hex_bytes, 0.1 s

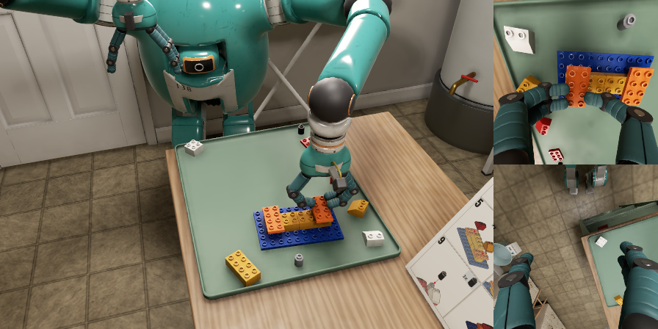R -240 448 879, 0 100 0, 100 0 -3, 126, tips 0 -75 146, 12 74 147, -12 74 147. L 122 608 598, 0 100 0, -99 0 -14, 19, tips 0 20 129, 12 -16 130, -12 -17 131. Base. Camera 658, -2 64 77, 100 3 0

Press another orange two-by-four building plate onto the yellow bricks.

800800800800800800000800800800800800800800800800800800800800800800F72800800800800800800800800800800800800
